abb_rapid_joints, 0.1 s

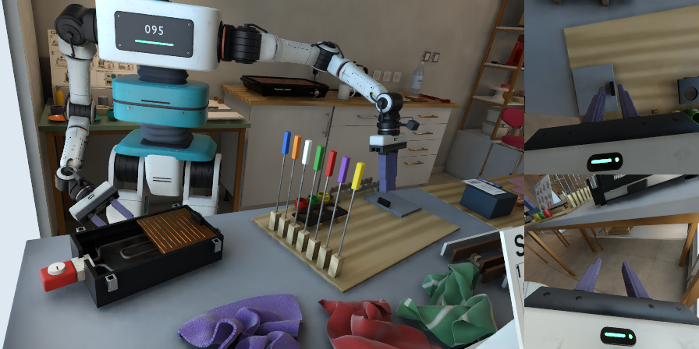R joints -27 13 -11 95 -93 45 -74, 298 -33 676, 42 82 -39, 71 -56 -43, 50. L joints 92 122 -111 90 -92 56 3, 186 720 837, 21 15 -97, 58 -82 0, 29. Torso joints 372. Base. Camera 1137 244 1241, -92 8 -38, 4 99 11
T_ROB_R: MoveAbsJ [-26.9,12.6,-11.5,95.1,-93.3,45.2,-73.7], vmax, fine, tool0;
T_ROB_R: g_MoveTo 50.0;
T_ROB_L: MoveAbsJ [92.5,122.3,-110.7,89.8,-92.2,56.4,3.5], vmax, fine, tool0;
T_ROB_L: g_MoveTo 29.5;
Set_torso [372.0];
Set_base [0.0,0.0,0.0];

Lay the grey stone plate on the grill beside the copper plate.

T_ROB_L: MoveAbsJ [92.7,121.6,-112.8,89.2,-92.3,54.5,3.8], vmax, fine, tool0;
